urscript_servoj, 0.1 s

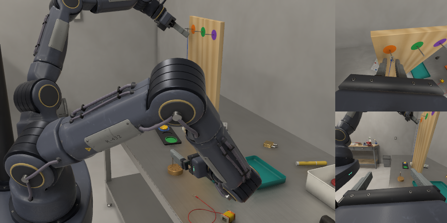R joints 26 50 11 95 51 78 32, 457 -96 998, -9 99 -7, 99 10 10, 110. L joints 34 25 19 56 8 50 135, 648 452 1234, 78 -18 -59, -22 -98 0, 23. Torso joints 540. Camera 89 -909 1433, 32 88 -35, 94 -33 1
servoj([0.4479, 0.8658, 0.1878, 1.6618, 0.8970, 1.3670, 0.5656]) # right
rq_move(0) # right
servoj([0.5958, 0.4365, 0.3265, 0.9821, 0.1455, 0.8759, 2.3491]) # left
rq_move(201) # left
set_torso([0.540])

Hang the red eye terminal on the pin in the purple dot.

servoj([0.4473, 0.8670, 0.1878, 1.6633, 0.8974, 1.3649, 0.5648]) # right
rq_move(93) # right
